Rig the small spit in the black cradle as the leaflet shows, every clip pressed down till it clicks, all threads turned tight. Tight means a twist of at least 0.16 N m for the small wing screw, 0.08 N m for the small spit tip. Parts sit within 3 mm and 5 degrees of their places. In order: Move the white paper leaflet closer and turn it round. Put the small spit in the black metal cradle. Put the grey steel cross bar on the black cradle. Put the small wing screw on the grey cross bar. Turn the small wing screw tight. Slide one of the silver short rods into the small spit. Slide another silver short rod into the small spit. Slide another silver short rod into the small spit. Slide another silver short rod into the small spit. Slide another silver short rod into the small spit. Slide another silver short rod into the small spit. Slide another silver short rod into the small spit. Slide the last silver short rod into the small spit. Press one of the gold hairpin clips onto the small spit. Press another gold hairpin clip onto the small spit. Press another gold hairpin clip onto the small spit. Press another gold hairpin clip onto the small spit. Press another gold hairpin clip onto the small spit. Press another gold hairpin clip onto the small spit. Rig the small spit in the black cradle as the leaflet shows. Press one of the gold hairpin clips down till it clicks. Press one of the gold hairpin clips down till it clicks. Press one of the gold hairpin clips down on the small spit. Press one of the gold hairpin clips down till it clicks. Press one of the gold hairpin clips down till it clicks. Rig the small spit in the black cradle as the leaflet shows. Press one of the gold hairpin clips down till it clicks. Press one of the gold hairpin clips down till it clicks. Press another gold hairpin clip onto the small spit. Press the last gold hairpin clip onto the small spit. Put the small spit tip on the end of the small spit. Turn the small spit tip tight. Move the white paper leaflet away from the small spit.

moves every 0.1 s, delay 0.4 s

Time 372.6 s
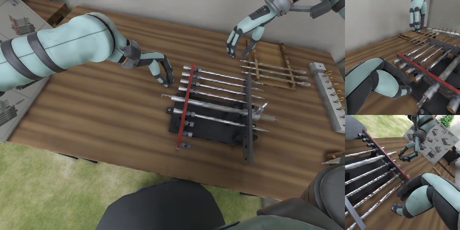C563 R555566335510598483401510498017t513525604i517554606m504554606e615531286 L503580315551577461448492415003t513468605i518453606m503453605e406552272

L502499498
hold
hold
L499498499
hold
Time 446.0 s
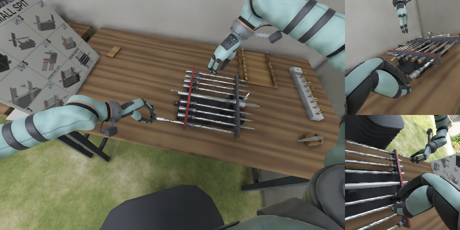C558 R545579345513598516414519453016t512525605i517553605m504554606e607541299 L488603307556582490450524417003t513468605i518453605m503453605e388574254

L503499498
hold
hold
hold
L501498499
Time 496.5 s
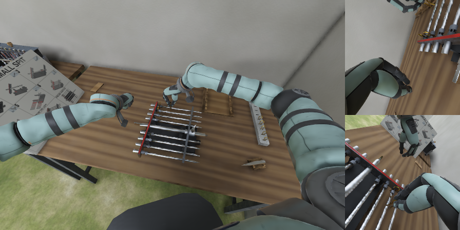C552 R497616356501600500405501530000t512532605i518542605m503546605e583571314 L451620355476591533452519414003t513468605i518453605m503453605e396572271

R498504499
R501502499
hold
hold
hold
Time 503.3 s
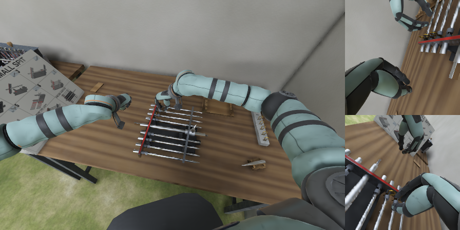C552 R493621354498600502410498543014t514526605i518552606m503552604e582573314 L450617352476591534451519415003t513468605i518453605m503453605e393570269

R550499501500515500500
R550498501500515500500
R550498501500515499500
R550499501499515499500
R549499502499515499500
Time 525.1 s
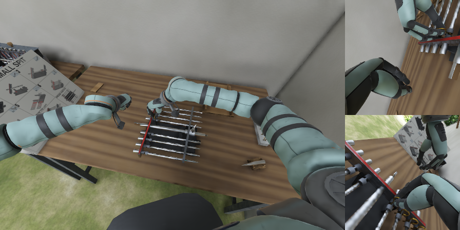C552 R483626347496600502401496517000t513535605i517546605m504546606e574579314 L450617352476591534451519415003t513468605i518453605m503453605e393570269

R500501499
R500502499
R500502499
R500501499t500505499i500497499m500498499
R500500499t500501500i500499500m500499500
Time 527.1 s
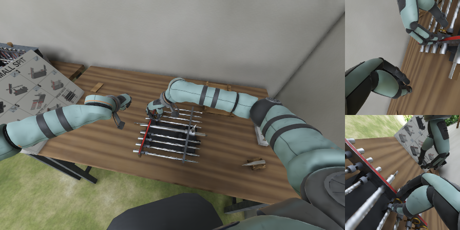C552 R483627347496600503401496517016t513525605i518553605m504554606e574580314 L450617352476591534451519415003t513468605i518453605m503453605e393570269

Ri501501500
hold
hold
hold
R500497499499501498500
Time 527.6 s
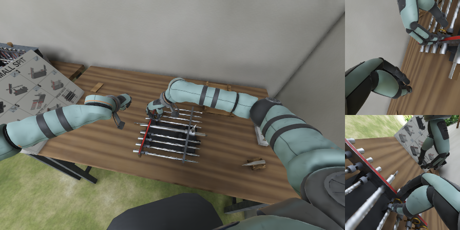C552 R483627347496600503401496517016t513525605i517554605m504554606e574580314 L450617352476591534451519415003t513468605i518453605m503453605e393570269

R500495500497501496500t500505500i500499501m500497500
Rt500507500i500496501m500495500
Ri500495500m500494500
R501498499t500507499i500493499m500494499
Rt500507499i500493499m500494499
Ri500494500m500495500
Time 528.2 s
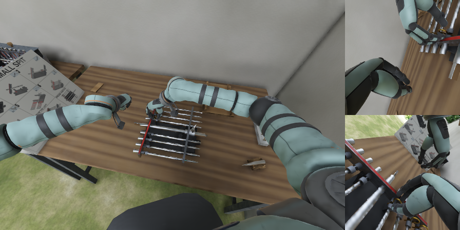C552 R483627347499600500402499517016t513525605i518555605m504554606e573578315 L450617352476591534451519415003t513468605i518453605m503453605e393570269

Rt499500500m500496500
R500498499t501507497i499496498m500499499
R500497499t502515494i499492496m500497498
R500496499t503522490i499489494m500496496
R500495499t502520491m500494497
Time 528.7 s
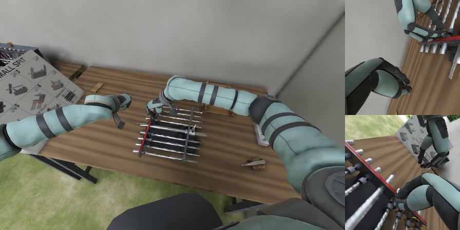C552 R483626347500600500402500517000t513534605i518547606m504546605e573578315 L450617352476591534451519415003t513468605i518453605m503453605e393570269

hold
Rm500493497
Rm500492496
hold
Rt503520491i498488495
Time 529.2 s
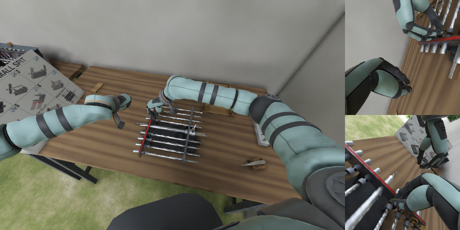C552 R483625347500600500402500518000t513536604i519545605m504546605e573577315 L450617352476591534451519415003t513468605i518453605m503453605e393570269

R501500498501500500500t503522490i497487494m501492496
R501501498501499500500i497486494
R500502499501499500500t503522489i498486493m501491495
R500503499502499500500
R500504499
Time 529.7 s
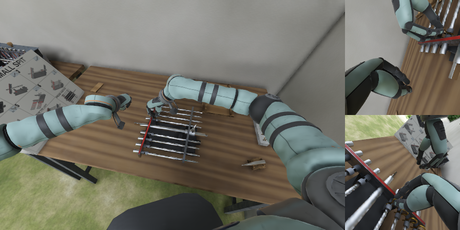C552 R483625347500600500402500517000t513535604i519545605m503546605e573577315 L450617352476591534451519415003t513468605i518453605m503453605e393570269

R500505499
R501506499
R501508499t502521490i501484493m500493497
R501510500
R501511500
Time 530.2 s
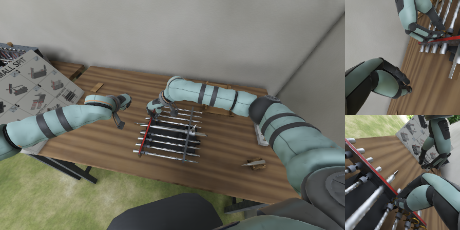C552 R482627347500600502401499516000t513536604i515546605m504545604e573578315 L450617352476591534451519415003t513468605i518453605m503453605e393570269

R501509499t501522489i497486493m501494497
hold
hold
hold
R501506499
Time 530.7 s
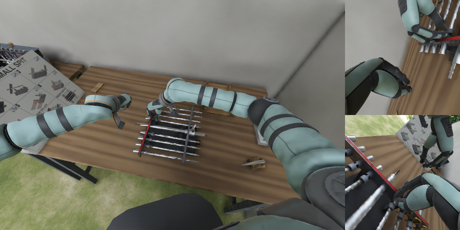C551 R482629348499600503401499516000t515536604i521545605m503544604e572579315 L450617352476591534451519415003t513468605i518453605m503453605e393571270

R501504499
R500501499
R500497499
R500496499
R500495499
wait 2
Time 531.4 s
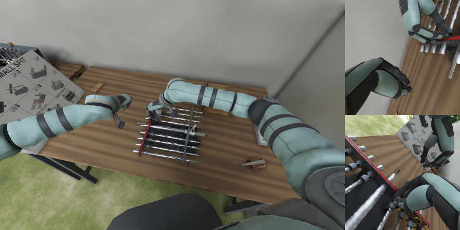C551 R482629347500600502401499516000t514536604i520546605m503545604e572579315 L450617352476591534451519415003t513468605i518453605m503453605e393570270

R500494499t501520491i497487495
R500493499t500516493i497490496m500495498
R499491499t500513495i497491497m500496498
R500491499t499511495i497492497m500497498
R500493499t499510496i498494498
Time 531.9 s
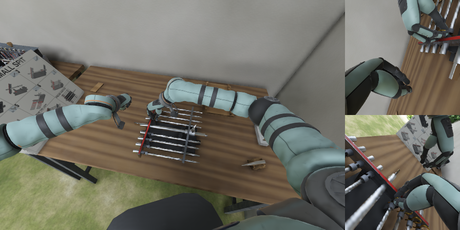C552 R483628347500600502401500516000t515536604i520546605m503545605e573579314 L450617351476591534451519415003t513468605i518453605m503453605e393570269

Rt499509497m501498499
Ri499495498
Rt499508497i500495498
Rt499506498i500497499m500499500 L500499498
Rt500502499i500499500 L500499493500501500500
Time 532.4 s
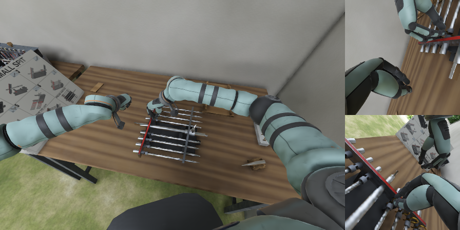C552 R483626347500600502401500516000t514535604i518546605m503545604e573578315 L450617351476591534451519415003t513468605i518453605m503453605e393570269

Rt500499500i500501500m500501500 L499501486500502499500
R500495498t500499500i500501500 L497503477500503497500
R501493498t500498500i500502500m500502500 L497505471500505496500
R505490499500502500500t500498500i500503500m500503500 L498504475500504497500
R511488500500504500500t499493500i500506500m500506500 L499502483500502498500
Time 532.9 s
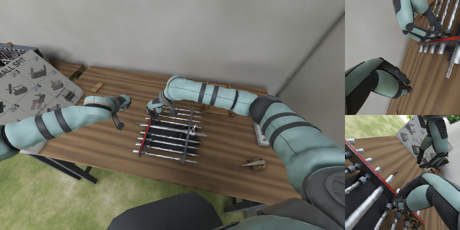C552 R483626347500600502401499516000t514534605i518547606m504545605e573578315 L450617350477591534451519415003t513468605i518453605m503453605e392570268

R523489500500507500500i500504500 L500500492500501499500
R535492500499510500500
R544495501499514500500m500502501
R549498501500516500500
R550499501500516500500t499500500m500501500
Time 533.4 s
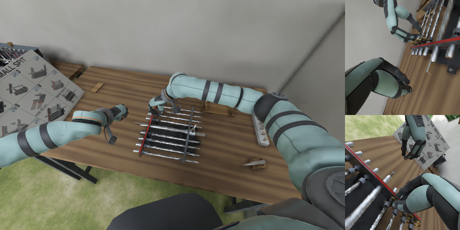C552 R486622347500600502402500520008t514529605i518551605m504549605e576576315 L449620339483592536447522418003t513468605i518453605m503453605e386573260

R550499501499517500500
R550499501499517500500
R550499501500517499500
R550499501500517499500
R550499501499517500500
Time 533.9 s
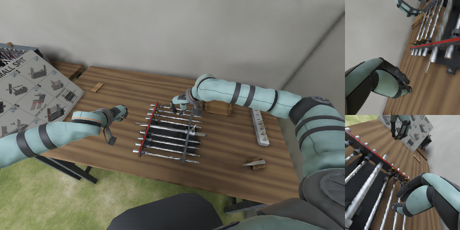C552 R511620348500600502412499547014t513526605i518552606m504552605e597571308 L449620338484592536447522418003t513468605i518453605m503453605e385573259

R550498501500517500500
R550498501500517499500
R550499501499517499500
R549499501500517500500
R549499501500518500500
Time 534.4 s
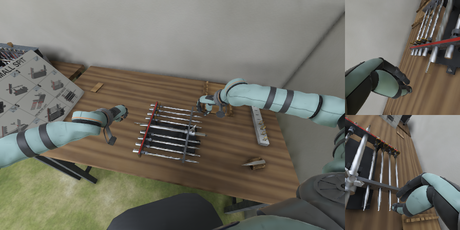C552 R540620350500600501432499574014t513526605i518552606m504553605e615563294 L449620339484592536447522418003t513468605i518453605m503453605e385573259

R550498501500518500500
R550498501500517500500
R549498501500517499500
R550499501500518499500
R550499501500518500500
